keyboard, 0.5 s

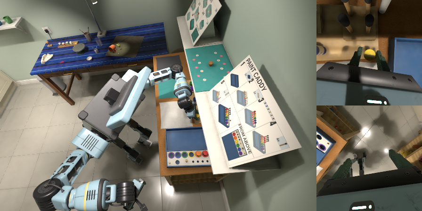R -213 893 35, 0 100 0, -49 0 -87, 110. L 170 1067 557, 48 87 -6, -16 3 -99, 40. Base. Camera 1127, -10 84 53, 99 12 0

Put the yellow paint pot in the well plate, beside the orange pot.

L> r2 x16
